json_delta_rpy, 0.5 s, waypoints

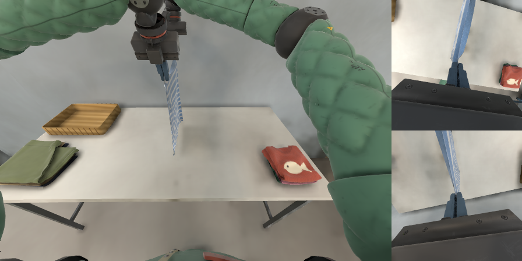R 880 102 1275, -9 0 -100, 0 100 0, 3. L 580 105 1273, 37 0 -93, -1 -100 0, 2. Base. Head 0 42. Camera 148 5 1431, 74 0 -68, 0 -100 0

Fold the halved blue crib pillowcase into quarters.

{"right": {"position": {"x": 1.3, "y": -57.0, "z": -41.0}, "rotation": {"roll": 0.0, "pitch": -0.1, "yaw": 0.0}, "grip": 0.05}, "left": {"position": {"x": -1.5, "y": -57.7, "z": -40.7}, "rotation": {"roll": 0.6, "pitch": 0.5, "yaw": 0.0}, "grip": 0.00}}
